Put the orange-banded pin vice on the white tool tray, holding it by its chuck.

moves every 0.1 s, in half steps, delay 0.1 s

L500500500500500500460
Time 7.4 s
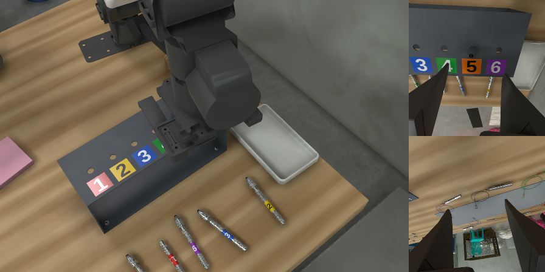C556 R352624291524587457589497545075 L491625339499600499589502545075

L504496495495500497460
L510488485485500490468
L516478477472500484500
L519466469459500475500
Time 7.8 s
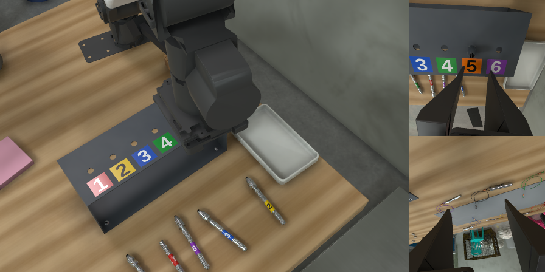C556 R352624291524587457589497545075 L492625338500600497589502545034

L517452470449500468500
L514440471440498464500
L510440476437498465500
L505446480437496465500
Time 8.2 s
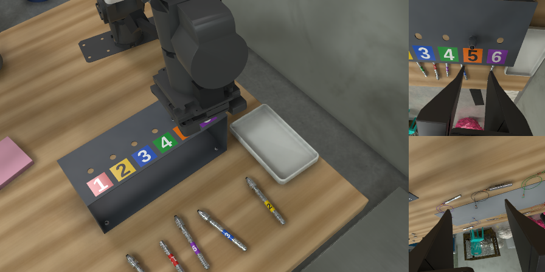C556 R352624291524587457589497545075 L492620337511596476589501545034

L498454486439496466500
L495460491439496466500
L493462497439496466500
L493462501438496468500
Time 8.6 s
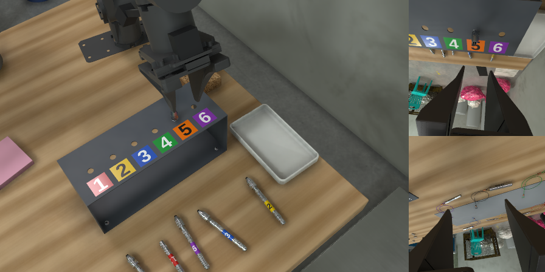C556 R352624291524587457589497545075 L490616339523586454589500545034

L493464501438496468500
L490468502438496468500
L490472502438496468500
L490474502438496468500
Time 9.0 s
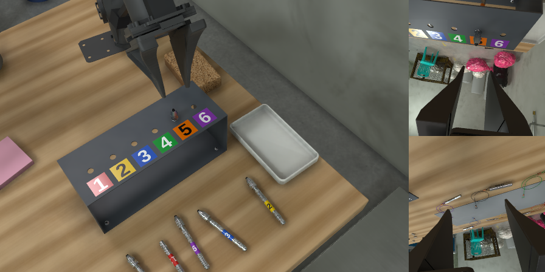C556 R352624291524587457589497545075 L487614343533567434590499544034

L494476504438496468500
L496480503441496467500
L498482499444498469500
L500482496448498470500
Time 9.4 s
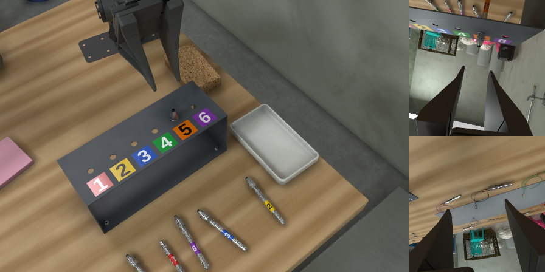C556 R352624291524587457589497545075 L484614346540545420590499544034

L502494496461500475500
L503512499477500482500
L504518500
L504514500
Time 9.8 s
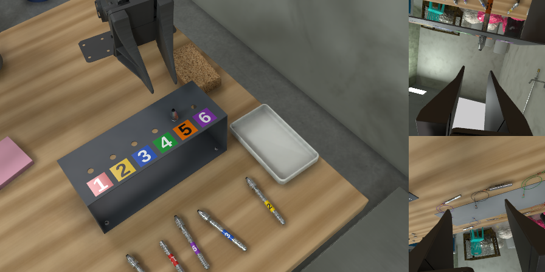C556 R352624291524587457589497545075 L483617347543531415590497544034

L503506499496500494500
hold
hold
L504492495494498495500
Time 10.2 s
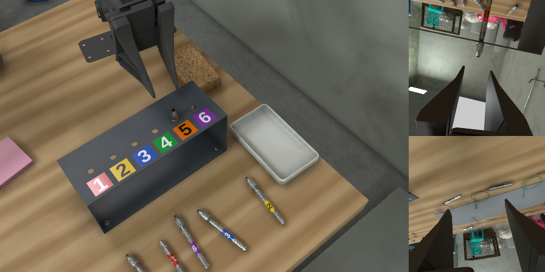C556 R352624291524587457589497545075 L483618347543531415590497544034

L511484483483498489500
L517476468471498482500
L519486465468498480500
L519500469471498482500
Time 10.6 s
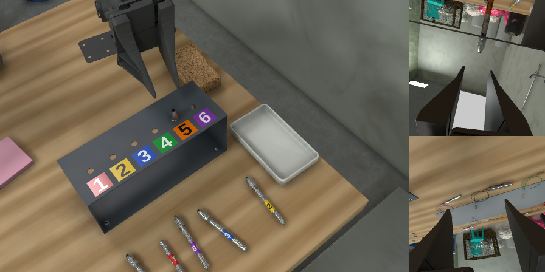C556 R352624291524587457589497545075 L485618344544523413590497544034

L516506477475498483500
L513514482
L511522487488498492500
L510526494494500495500
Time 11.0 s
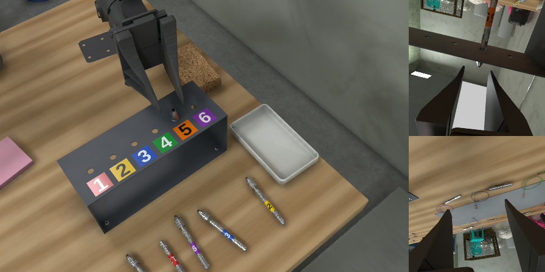C556 R352624291524587457589497545075 L486622342545516412589496545034

L507524499497500496500
L505522503500500496500
L503516504502500496500
hold
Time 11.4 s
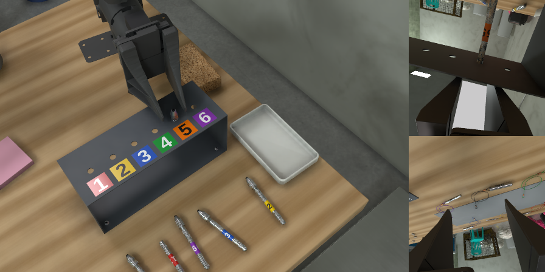C556 R352624291524587457589497545075 L487625341545516412589495545034

hold
L501508503501500498466
hold
hold
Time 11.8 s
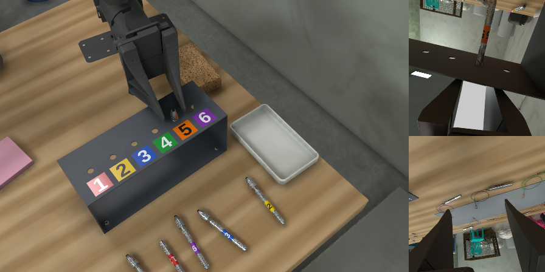C556 R352624291524587457589497545075 L487625341545516412589495545010

hold
L501504503
L501490503506502501500
L500468504511502501500
L500438504
L501406503
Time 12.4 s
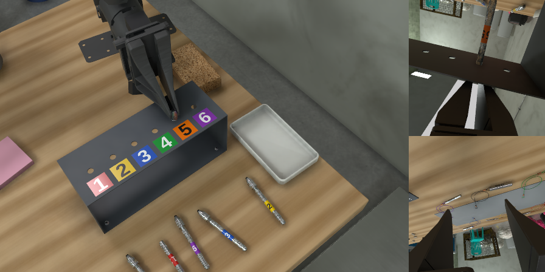C556 R352624291524587457589497545075 L487624341545518412589495545010

L501392503
L501398503508502502500
L505422504515504510500
L512444508525506517500
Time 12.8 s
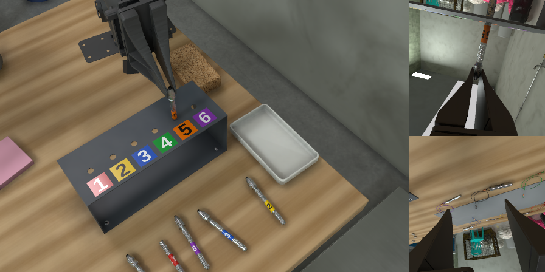C556 R352624291524587457589497545075 L487609341545518412589495544010

L523470516537506525500
L529500518550504531500
L533522518556506536500
L538532518558506537500
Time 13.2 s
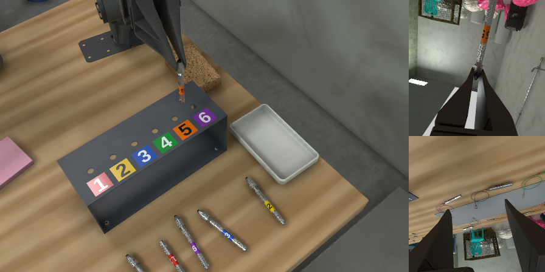C556 R352624291524587457589497545075 L493599341545531416589496546010

L545538517558506537500
L548540515556504536500
L551544514556504536500
L554550513554502535500
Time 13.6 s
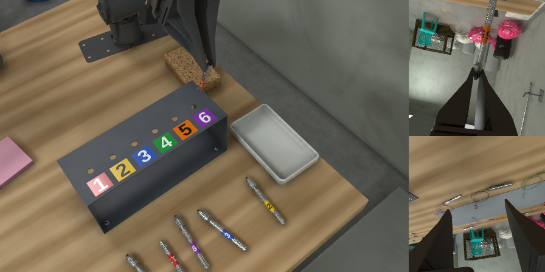C556 R352624291524587457589497545075 L503603342539557428588499547010

L555558515554502535500
L557566516556500536500
L556572518557498534500
L555574520558496532500
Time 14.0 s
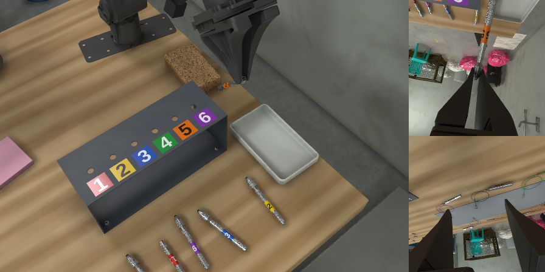C556 R352624291524587457589497545075 L514610341531577445587501549010

L549578524558496532500
L544578528559496533500
L541582531559496533500
L536584531559496533500
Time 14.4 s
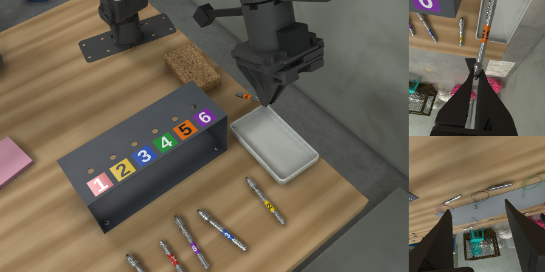C556 R352624291524587457589497545075 L522620340519592465586502552010

L525586535560496536500
L519584534559494535500
L517584524550494529500
L517580515539492521500
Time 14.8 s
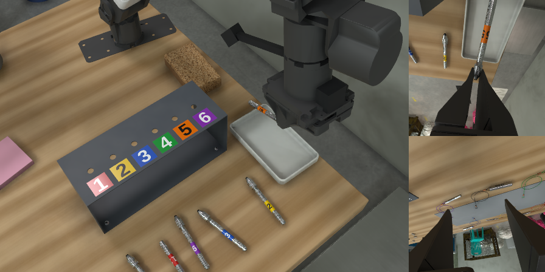C556 R352624291524587457589497545075 L528633340505599487584502554010

L518568509525494512500
L519552502512494503500
L515532501504496497500
hold
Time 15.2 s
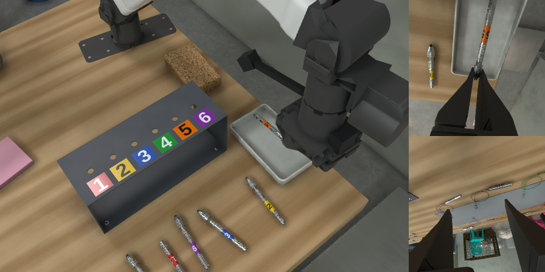C556 R352624291524587457589497545075 L530642340498600498584502555010

hold
L512512503
hold
hold
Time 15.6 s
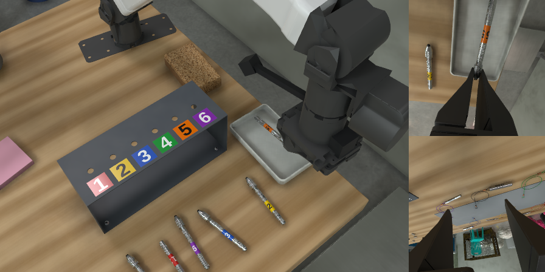C556 R352624291524587457589497545075 L531643339500600497584502555010

L504526511509494504500
L499540515515494510500
L498552517520494514500
L498560517522494515500
L498554517520494514500
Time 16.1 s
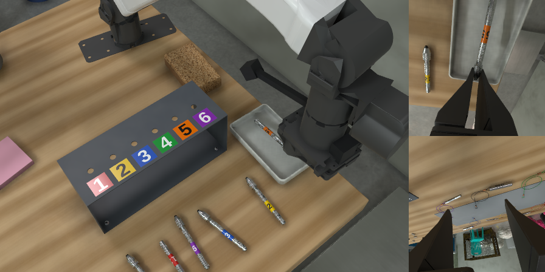C556 R352624291524587457589497545075 L531648339496600501583503556010

L498542517517494511500
L502528514
L504526511
hold
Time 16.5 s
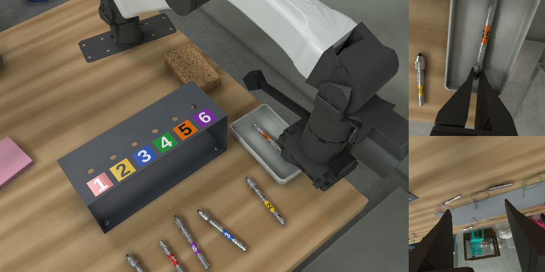C556 R352624291524587457589497545075 L530651340492600505583503556010

L505524509
L505524509507496503500
hold
L505524509
L505524509507496503515
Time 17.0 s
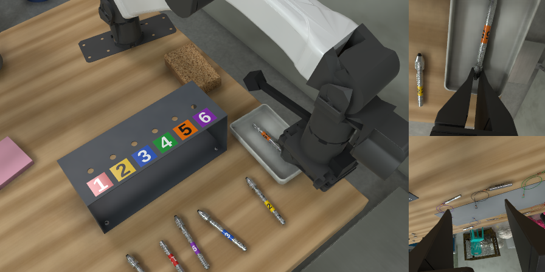C556 R352624291524587457589497545075 L530651340492600506582504556010

hold
hold
hold
L505512509504496500500
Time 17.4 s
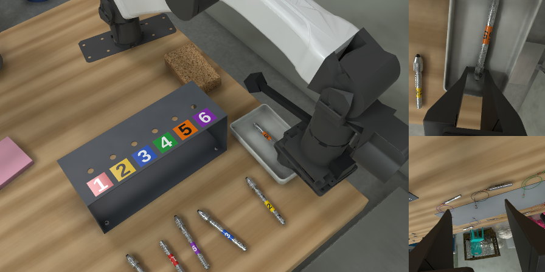C556 R352624291524587457589497545075 L530652340491599506582504557025

L505492509503496499500
L504466511500496496500
L498428514493496492500
L494388517486498489500
L495358515474500481500
L497344510462502473500
L490358522463502475500
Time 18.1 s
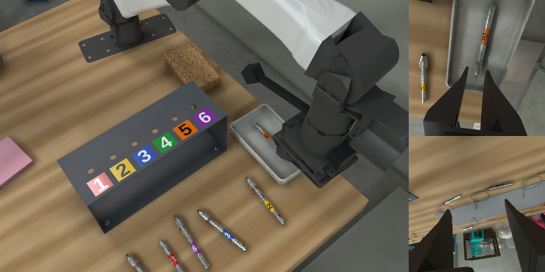C556 R352624291524587457589497545075 L529642341495600502582503557025

L482386529468502480500
L484430523477502487500
hold
hold
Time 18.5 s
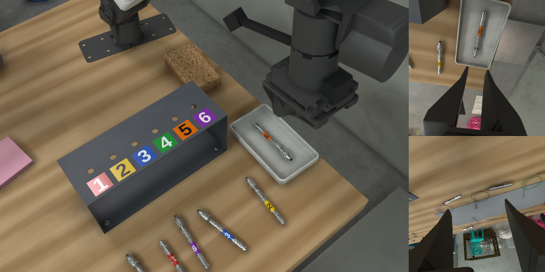C556 R352624291524587457589497545075 L526625346505599489583502556025

hold
hold
hold
L504492497
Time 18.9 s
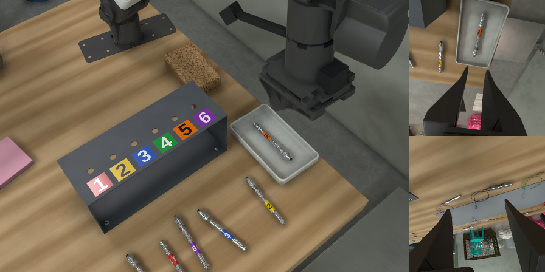C556 R352624291524587457589497545075 L526625346506599488583502556025

hold
hold
hold
hold
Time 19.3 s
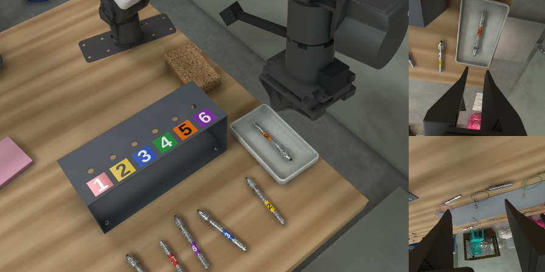C556 R352624291524587457589497545075 L526625346506599488583502556025

hold
hold
hold
hold
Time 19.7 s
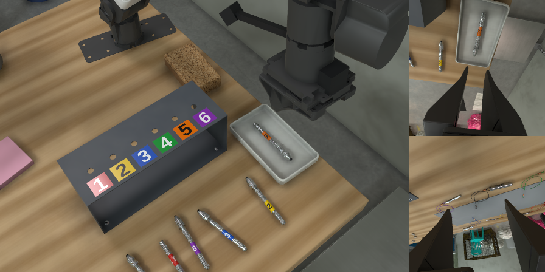C556 R352624291524587457589497545075 L526625346506599488583502556025

done
